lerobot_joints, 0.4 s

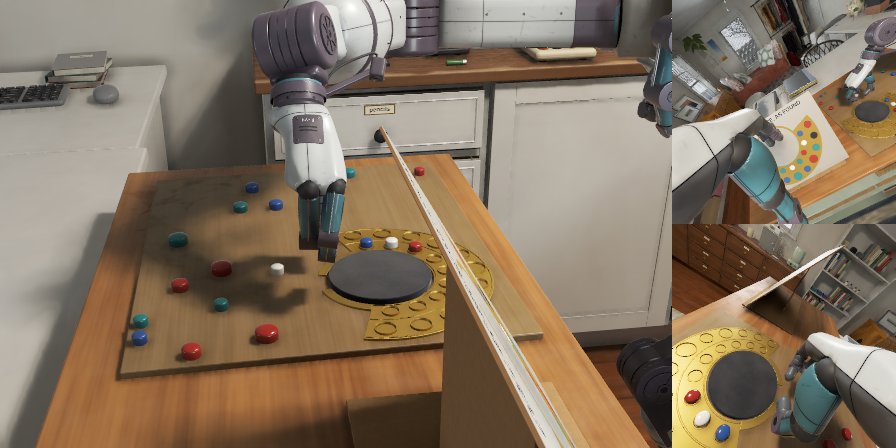R joints 126 19 -82 84 102 -63 -22, 770 170 49, -1 0 -100, 9 100 0, 16, tips 24 32 133, 26 83 135, 9 54 92. L joints 42 87 45 115 93 -103 24, 508 527 322, 0 0 -100, -100 0 0, 119, tips 21 14 152, 30 -130 154, 6 -130 154. Torso joints 268. Base. Camera 858 1009 479, -11 -90 -43, -99 13 -2
{"right_j1.pos": 125.6, "right_j2.pos": 18.6, "right_j3.pos": -81.6, "right_j4.pos": 83.9, "right_j5.pos": 101.8, "right_j6.pos": -63.2, "right_j7.pos": -22.0, "right_grip.pos": 13, "right_thumb_x.pos": 23.7, "right_thumb_y.pos": 32.4, "right_thumb_z.pos": 133.2, "right_index_x.pos": 25.6, "right_index_y.pos": 83.1, "right_index_z.pos": 135.0, "right_middle_x.pos": 8.8, "right_middle_y.pos": 53.8, "right_middle_z.pos": 91.6, "left_j1.pos": 41.6, "left_j2.pos": 87.2, "left_j3.pos": 45.2, "left_j4.pos": 115.4, "left_j5.pos": 93.4, "left_j6.pos": -102.8, "left_j7.pos": 24.0, "left_grip.pos": 100, "left_thumb_x.pos": 21.4, "left_thumb_y.pos": 13.5, "left_thumb_z.pos": 151.9, "left_index_x.pos": 29.9, "left_index_y.pos": -129.6, "left_index_z.pos": 153.6, "left_middle_x.pos": 5.8, "left_middle_y.pos": -130.1, "left_middle_z.pos": 154.5, "t1.pos": 267.6, "forward.pos": 0.0, "left.pos": 0.0, "turn_left.pos": 0.0}

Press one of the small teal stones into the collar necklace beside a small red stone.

{"right_j1.pos": 125.8, "right_j2.pos": 8.2, "right_j3.pos": -80.2, "right_j4.pos": 62.0, "right_j5.pos": 104.7, "right_j6.pos": -66.3, "right_j7.pos": -34.4, "right_grip.pos": 13, "right_thumb_x.pos": 23.9, "right_thumb_y.pos": 33.4, "right_thumb_z.pos": 133.3, "right_index_x.pos": 25.7, "right_index_y.pos": 82.9, "right_index_z.pos": 135.0, "right_middle_x.pos": 8.8, "right_middle_y.pos": 54.1, "right_middle_z.pos": 92.3, "left_j1.pos": 41.7, "left_j2.pos": 87.1, "left_j3.pos": 45.2, "left_j4.pos": 115.4, "left_j5.pos": 93.5, "left_j6.pos": -102.8, "left_j7.pos": 24.0, "left_grip.pos": 100, "left_thumb_x.pos": 21.4, "left_thumb_y.pos": 13.5, "left_thumb_z.pos": 151.9, "left_index_x.pos": 29.9, "left_index_y.pos": -129.6, "left_index_z.pos": 153.6, "left_middle_x.pos": 5.8, "left_middle_y.pos": -130.1, "left_middle_z.pos": 154.5, "t1.pos": 267.2, "forward.pos": -0.1, "left.pos": 0.0, "turn_left.pos": 0.0}
